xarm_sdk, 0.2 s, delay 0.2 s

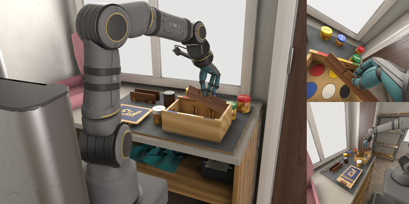R 449 -121 142, -15 12 -98, 82 -54 -19, 0, tips 12 32 104, 20 44 105, 5 44 104. Base. Camera -398 -376 500, 81 43 -40, 45 -89 -6
arm.set_servo_cartesian([449.5, -120.9, 142.1, -169.0, -0.7, 56.2])
arm.set_gripper_position(0)
arm.move_thumb(12.5, 32.3, 103.6)
arm.move_index(19.5, 43.9, 105.0)
arm.move_middle(5.4, 44.1, 104.3)
base.move(0.0, 0.0, 0.0)

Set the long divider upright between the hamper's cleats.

arm.set_servo_cartesian([450.1, -102.2, 143.4, -180.7, -0.9, 72.7])
arm.move_thumb(12.8, 41.1, 100.6)
arm.move_index(18.8, 40.3, 103.4)
arm.move_middle(4.9, 41.1, 102.7)
